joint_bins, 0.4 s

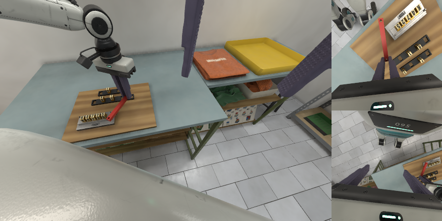R joints 143 17 -94 94 -39 98 -101, 304 -28 333, 0 0 -100, 0 100 0, 128. L joints -41 129 36 112 113 -70 41, 419 297 83, 0 0 -100, 2 100 0, 14. Torso joints 269. Base. Camera 141 23 430, 58 19 -80, 31 -95 0

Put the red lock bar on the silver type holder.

128 128 128 128 128 128 128 255 138 109 125 144 116 120 76 0 128 128 128 128
